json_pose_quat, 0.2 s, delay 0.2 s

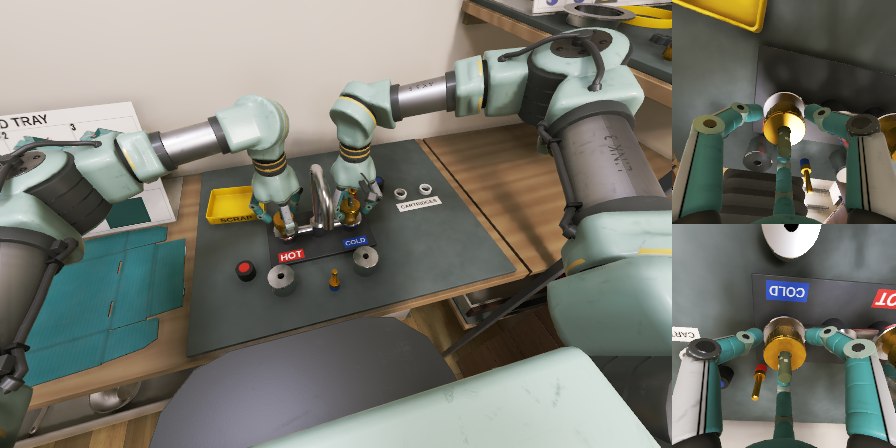R 510 -162 977, 0 1 -100, 43 90 0, 53, tips 0 -34 146, 30 18 146, -30 17 147. L 510 0 979, 0 0 -100, 66 -75 0, 53, tips 0 34 146, 30 -18 147, -30 -17 147. Base. Head -14 51. Camera 102 -20 1442, 61 -16 -78, -25 -97 0
{"right": {"position": [0.510, -0.162, 0.977], "rotation": [0.002, -0.221, -0.975, -0.002], "gripper": 0.053, "thumb": [0.000, -0.034, 0.146], "index": [0.030, 0.018, 0.146], "middle": [-0.030, 0.017, 0.147]}, "left": {"position": [0.510, 0.000, 0.979], "rotation": [0.001, -0.935, -0.355, -0.001], "gripper": 0.053, "thumb": [0.000, 0.034, 0.146], "index": [0.030, -0.018, 0.147], "middle": [-0.030, -0.017, 0.147]}, "base": [0.000, 0.000, 0.000], "head": [-0.251, 0.884]}

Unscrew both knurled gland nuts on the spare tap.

{"right": {"position": [0.510, -0.161, 0.977], "gripper": 0.044, "thumb": [0.000, -0.030, 0.147], "index": [0.026, 0.016, 0.146], "middle": [-0.025, 0.014, 0.147]}, "left": {"position": [0.510, -0.001, 0.979], "rotation": [0.002, -0.935, -0.354, 0.000], "gripper": 0.042, "thumb": [0.000, 0.029, 0.146], "index": [0.026, -0.015, 0.147], "middle": [-0.025, -0.014, 0.147]}, "head": [-0.249, 0.883]}
